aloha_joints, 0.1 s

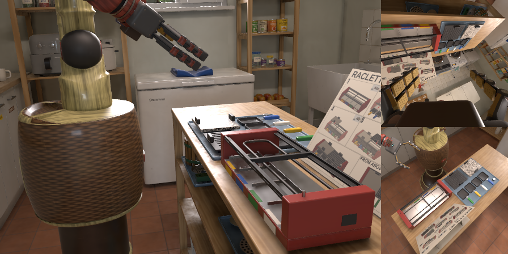R joints 83 1 27 104 52 83 68, 293 -367 349, 74 41 -53, -25 90 35, 132. Torso joints 251. Camera 113 -1204 408, 20 94 -28, 97 -22 -4
[1.453, 0.017, 0.479, 1.807, 0.911, 1.455, 1.186, 1.00, 0.251]

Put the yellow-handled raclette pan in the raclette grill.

[1.452, 0.018, 0.478, 1.806, 0.911, 1.455, 1.188, 0.70, 0.251]
